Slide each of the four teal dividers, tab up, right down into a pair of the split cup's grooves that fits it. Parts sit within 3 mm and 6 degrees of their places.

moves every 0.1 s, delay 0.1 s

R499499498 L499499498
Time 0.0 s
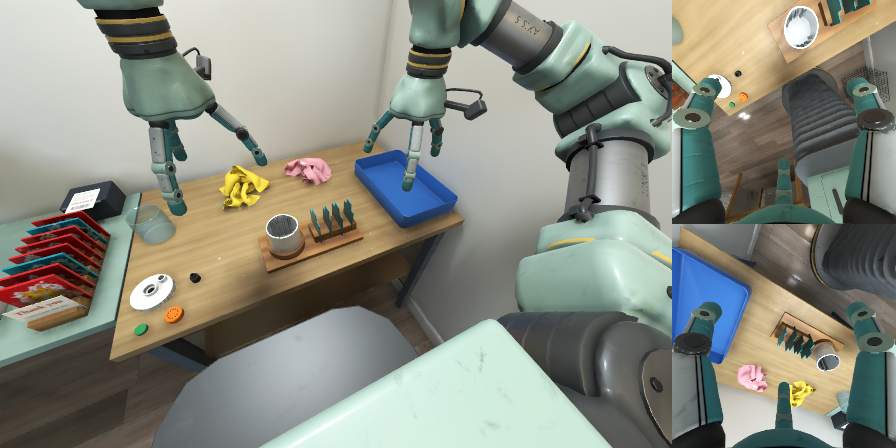C547 R536561351500600500409500459142t500418647i571541647m429541647e597529331 L452550324500600500591500541142t500582647i571459647m429459647e404502273

B500501506
B500502520
R499498498 B500504538
B501505554
B501506562
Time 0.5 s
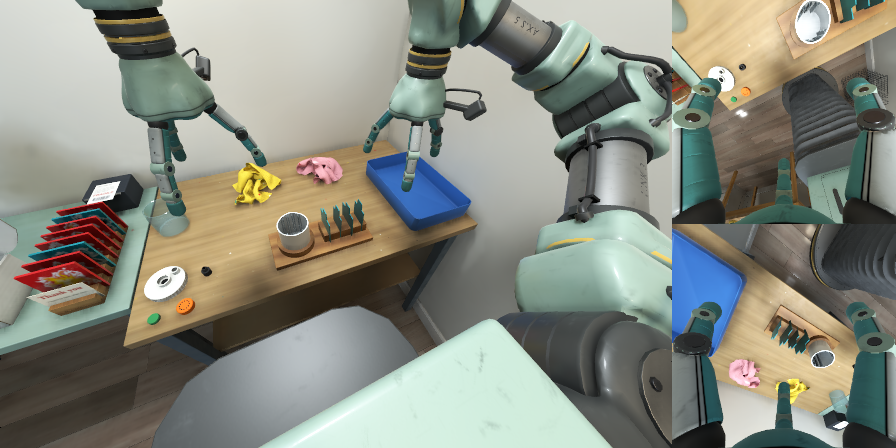C547 R533561351500600500410499457142t500418647i571541647m429541647e596530331 L449550323500600500590500543142t500582647i571459647m429459647e403502273

B501506562
B500506555
L503498498 B500504541
B500502522
R502499499
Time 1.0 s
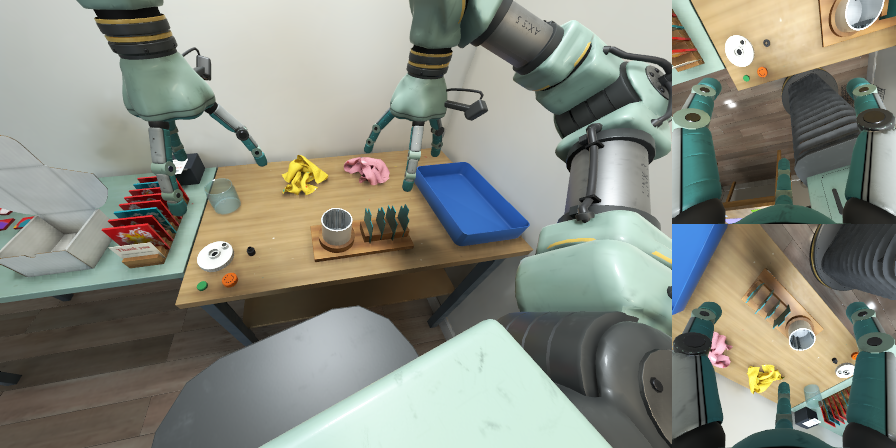C548 R531561355500600500409500459142t500418647i571541647m429541647e594530335 L447550329500600500591500541142t500582647i571459647m429459647e400503279

hold
hold
hold
hold
hold
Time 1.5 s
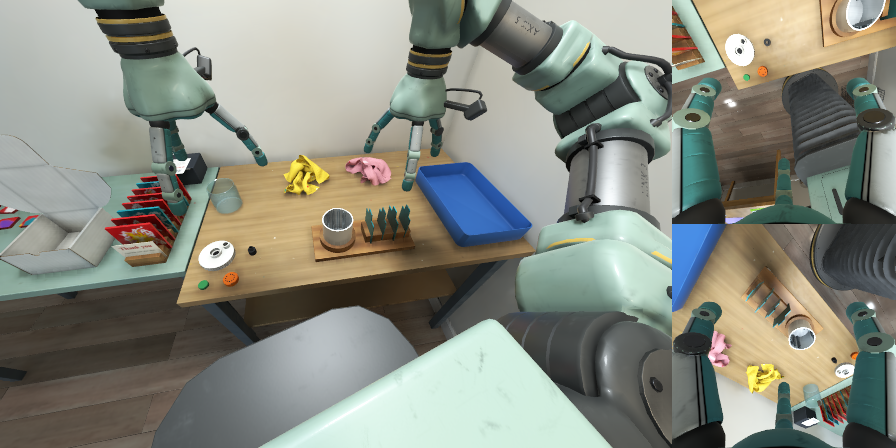C548 R532561356500600500408500460142t500418647i571541647m429541647e593530335 L447550330500600500592500540142t500582647i571459647m429459647e399503279

hold
hold
R500500500500501500500t500502500i499499500m501499500
R499500502500503500500t500510500i492495500m508495500
R498502504500504500500t500512500i490494500m510494500
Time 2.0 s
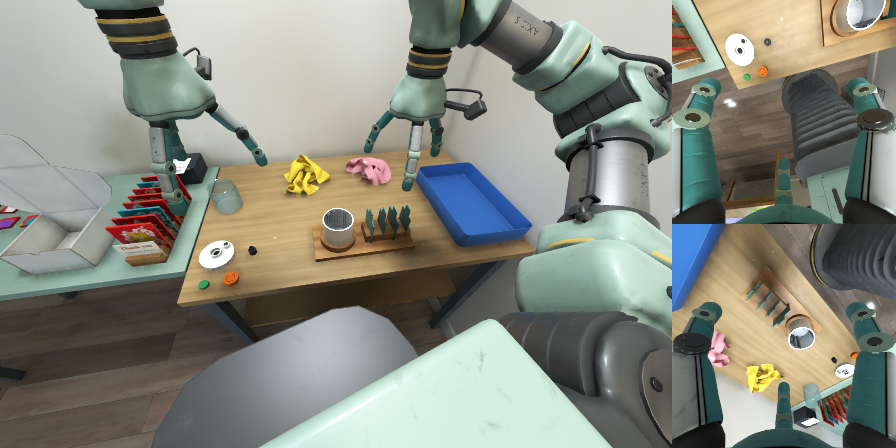C548 R535563350500600500408500460142t500419647i570540647m430540647e596531329 L450551323500600500591500541142t500582647i571459647m429459647e403504273

R498504506500505500500t500511500i491495500m509495500
R498507509500504500500t500507499i491495499m509495499
R498510511500504500500t500506500i491495500m509495500
R498514513501504500500t500505500i491495500m509495500
R497518514501505500500t500506500i490494500m510494500
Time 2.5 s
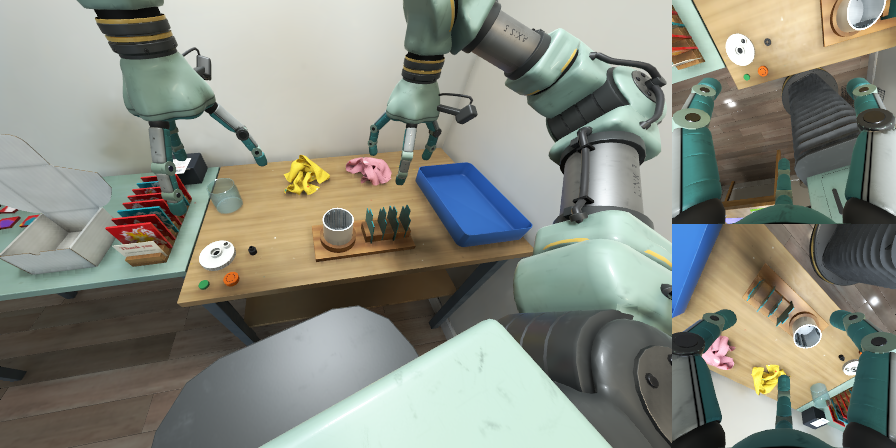C548 R534566354500600499406499466111t500435647i555531647m445531647e595533330 L450551323500600500591500541142t500582647i571459647m429459647e403504273

R497522513501505500500t500507500i490494500m510494500
R497526512500504500500t500508500i490494500m510494500 L499499498
R498529510500504500500t500508500i490494500m510494500
R499531508500504500500t500508500i490494500m510494500
R499530505501505500500t500508500i490494500m510494500
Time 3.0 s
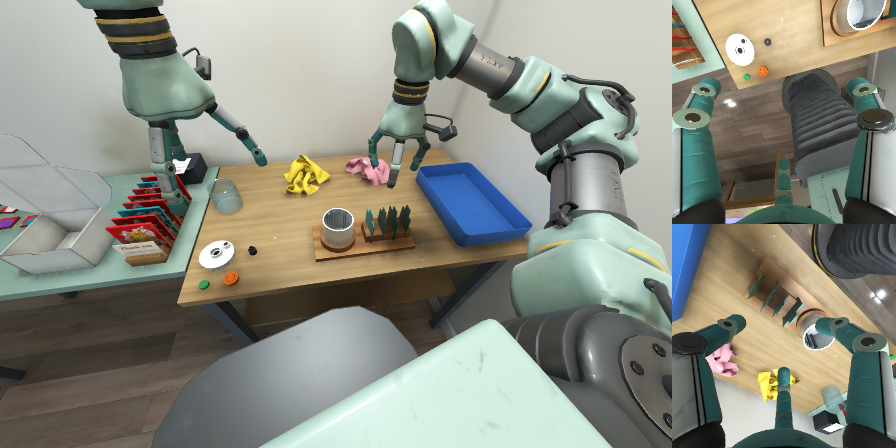C548 R533576359500600500404500472082t500446647i540523647m460523647e594539332 L450551323500600500591500541142t500582647i571459647m429459647e403504272

R499528503501505500500t500508500i489494500m511494500
R499524501501505500500t500511500i489494500m511494500
R499522500500504500500t500512500i489494500m511494500
R499519500500504500500t500512500i489494500m511494500
R499516499500504500500t500512500i490494500m510494500
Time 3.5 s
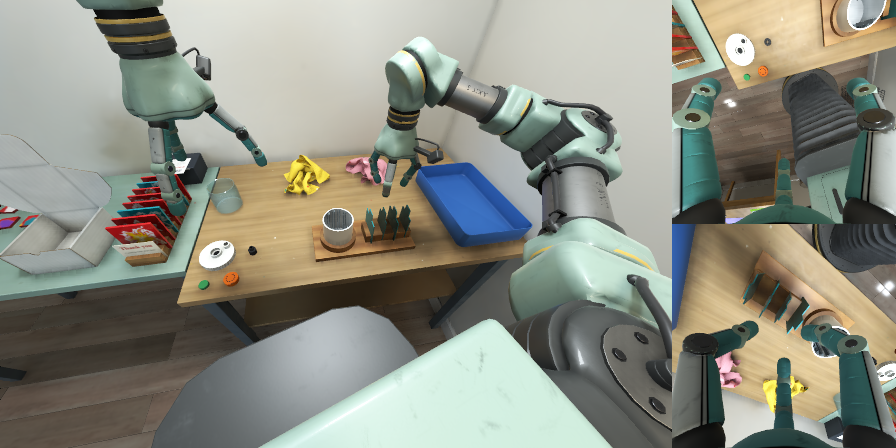C548 R533588361500600500402500478049t500461647i525514647m475514647e595546332 L450551323500600500591500541142t500582647i571459647m429459647e402504272

R500513499500504500500t500512500i495497500m505497500
R500510498500504500500t500512500i496498500m504498500
R500507499t500507500i498499499m502499499
R499504499t500506497i489494495m511494495
R499502499t500503500i499499500m501499500
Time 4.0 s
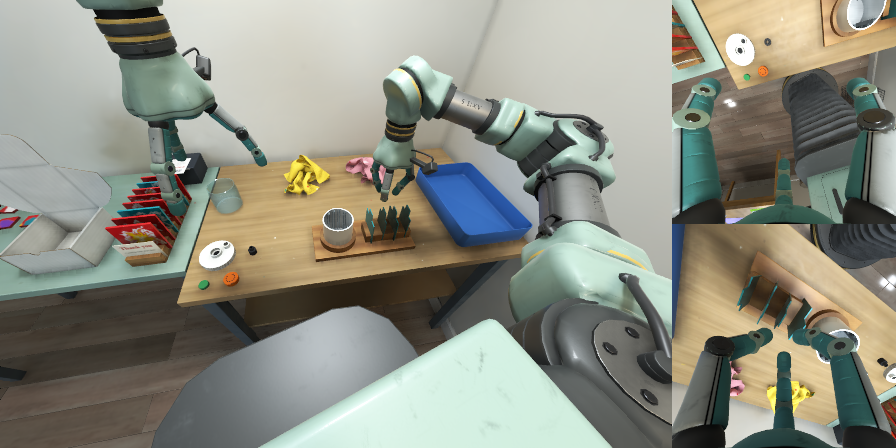C548 R533593361500600500401500483026t500477647i517510647m483510647e595550332 L450551323500600500591500541142t500582647i571459647m429459647e402504272

Rt500505499i495497498m505497498
Rt500511496i490494494m510494494
Rt500501500i503502501m497502501
hold
Rt500495503
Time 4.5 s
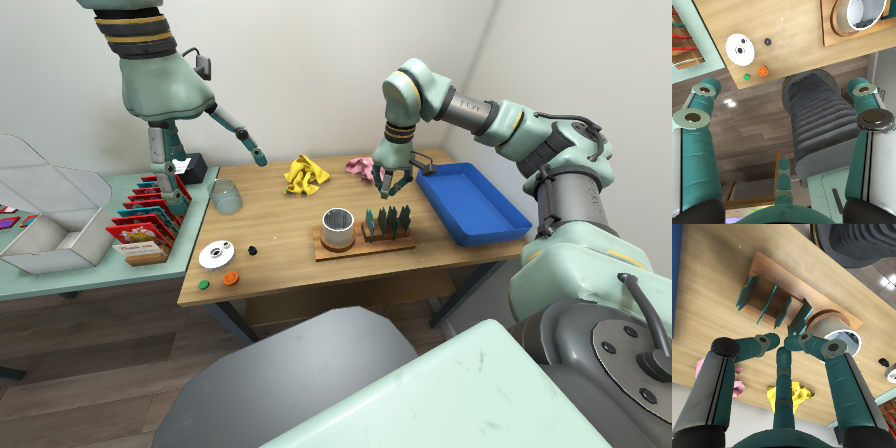C548 R533594361500600500401500484009t500484644i510506643m490506643e595551332 L450551323500600500591500541142t500582647i571459647m429459647e403504272

hold
Rt500500501
R499497497
hold
hold
hold
